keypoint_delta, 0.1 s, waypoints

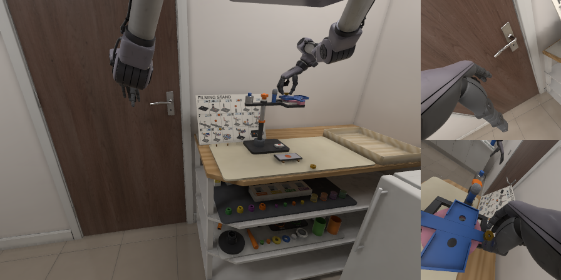R 422 168 1098, 0 100 1, -100 0 7, 28, tips 15 25 125, 22 68 126, 5 68 126, -11 40 66, -27 37 59. L -368 199 957, 0 100 0, 19 0 -98, 96, tips 15 12 123, 26 -105 124, 5 -106 125, -16 -106 122, -40 -102 103. Base. Camera 471, 0 38 92, 100 -1 0

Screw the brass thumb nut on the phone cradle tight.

R500500501504499498495499499t500500500i500500500m500500500r500500500l500500500 L500500499 B500500500
